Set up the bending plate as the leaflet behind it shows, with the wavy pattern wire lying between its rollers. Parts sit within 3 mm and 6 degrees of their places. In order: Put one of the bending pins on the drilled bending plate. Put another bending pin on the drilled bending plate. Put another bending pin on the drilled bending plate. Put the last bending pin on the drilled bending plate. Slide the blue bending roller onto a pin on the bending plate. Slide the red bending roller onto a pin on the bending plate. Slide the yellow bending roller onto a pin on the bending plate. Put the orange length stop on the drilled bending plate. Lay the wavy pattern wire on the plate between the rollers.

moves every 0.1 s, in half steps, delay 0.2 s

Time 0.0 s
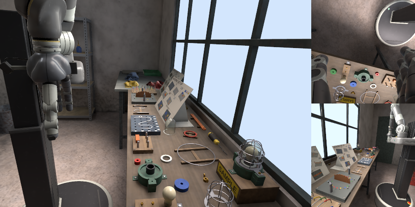C519 R430554369500600500463500593152t500408676i530590678m500590678r470590678e421423445

hold
Ri500503499r500503499
Ri500513494r500513494
Ri500520490r500520490
Ri500528483r500528483
Ri500522485r500522485
Ri500512491r500512491
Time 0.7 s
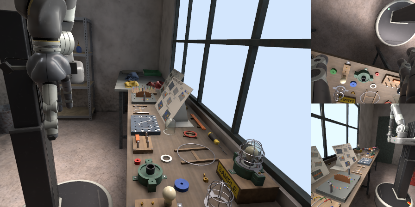C519 R430554369500600500463500593152t500408676i530602673m500590678r470602673e421423445

Ri500506495r500506495
hold
Rt500501500m500499500
R504504506500496500500t500509500m500491500
R513510517500490500500t500512500m500488500
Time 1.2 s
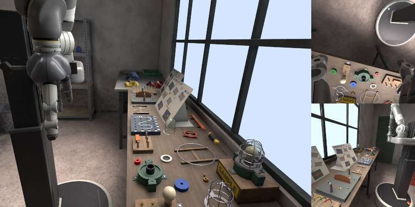C519 R430554369500600500463500593152t500407676i530623658m500590678r470623658e421423445

R525516530500480500500t500511499m500489499
R536524545500470500500t500509499m500490499
R542530553502466502500t500508500m500489500
R545532557502464502500t500507500m500488500
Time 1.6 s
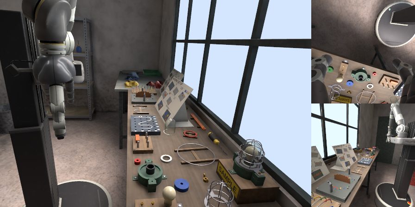C519 R433556372500600500456500590136t500418676i530623658m500578678r470623658e421422446

R547532556502462500500t500507500m500488500
R545532557500462500500t500507500m500488500
R545532557500462500500t500507500m500488500
R547532556502462500500t500508500m500488500
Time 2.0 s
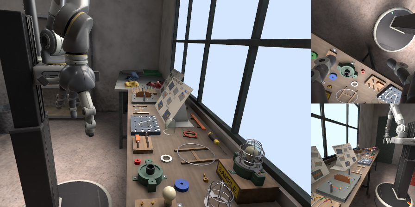C519 R443563384499600501433498574114t500427676i530623658m500564678r470623658e424423449

R547532554502464500500t500509500m500488500e514506505
R545532557502464502500t500509500m500488500e516508505
R543532557500462502500t500510499m500488500
R545532557500462500500t500510499m500488500
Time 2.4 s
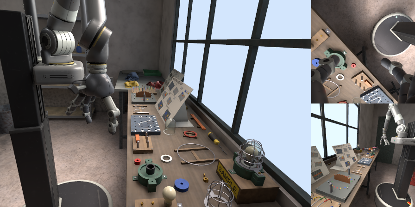C519 R453570397498600501414498552091t500435676i530623658m500550678r470623658e427424451

R547532556500464500500t500510500m500488500
R545532555500464500500t500510500m500488500
R545532555502464500500t500512500m500488500
R545532557502464502500t500512500m500490500
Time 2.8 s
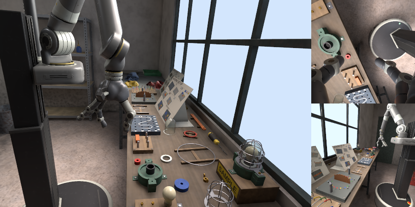C519 R463578409496600501403496525066t500446676i530623658m500535678r470623658e433427453

R547530556500462500500t500512500m500495500
R545532557500462500500t500512500m500496500
R543532555500464500500t500512500m500498500
R545532555500464500500t500512500e531522514
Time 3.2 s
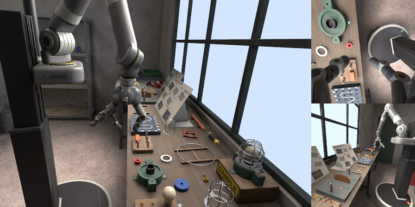C519 R473585421495600500400495496041t500459676i530623658m500523678r470623658e440431456

R549532558500464500500t500501500m500498500e533524515
R549536562500464500500t500506498i500499500m500488496r500499500e538528523
R547538562500464500500t500504500i500501499m500501500r500501499e538532527
R543536555498464500500i500502498r500502498e534530523
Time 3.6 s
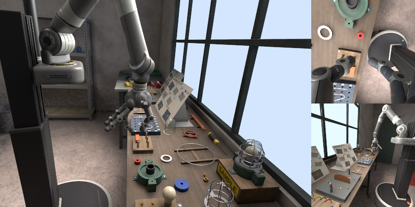C519 R483592434495600498405494469027t500471676i530623658m500521678r470623658e448436460

R538532545498464500500t500503501m500506502e530528520
R531530540500466500500t500504499i500503497m500494498r500503497
R520532528500474500500t500510496i500499501m500482493r500499501
R511532513500484500500t500501500i500505496m500502500r500505496
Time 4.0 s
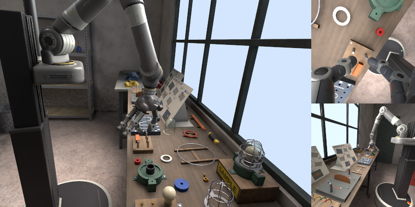C519 R493600446494600496418493443023t500474676i530621660m500521678r470621660e456443466

R504524504500492500500i500505496r500505496
Ri500504496m500511504r500504496
hold
R498500500
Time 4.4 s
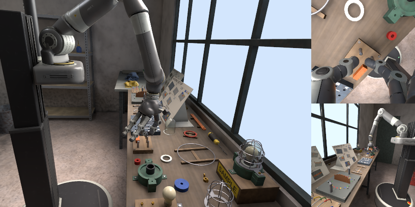C519 R496607450494600495427492432015t500478675i530623658m500517676r470623658e461448467

hold
R500508500
R502518500
R502532500
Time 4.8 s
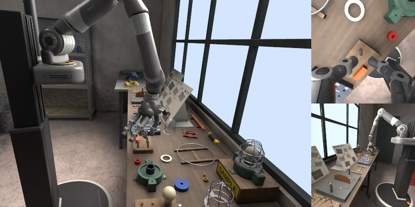C519 R496607450495600495427493432021t500477676i530624657m500521678r470624657e461448467

R502540500
R500540500
R500532500500502498500
R500520500
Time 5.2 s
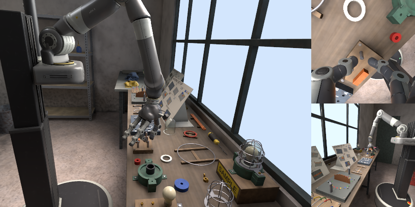C519 R496613450494600495427492432021t500477676i530625657m500521678r470625657e464453467

hold
hold
Rm500499500
Rt500504500m500495500
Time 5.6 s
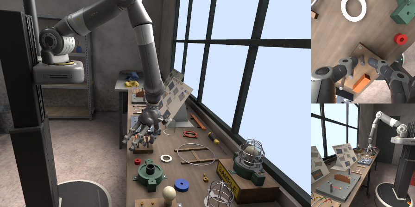C519 R496618450495600495426493433021t500476676i530625657m500521678r470625657e466457466

hold
Rt500504500m500495500
Rt500504500m500495500
Rt500504500m500495500
Rt500504500m500495500
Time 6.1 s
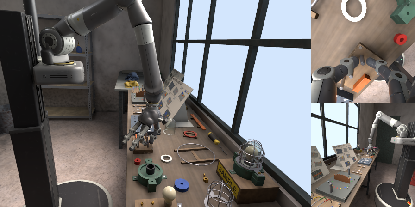C519 R496618450495600495426493433013t500480676i530625657m500516678r470625657e466457466

Rt500504500m500495500
Rt500502499i500499501m500495498r500499501
Rt500506497i500494505m500489494r500494505
Rt500510495i500493506m500483491r500493506
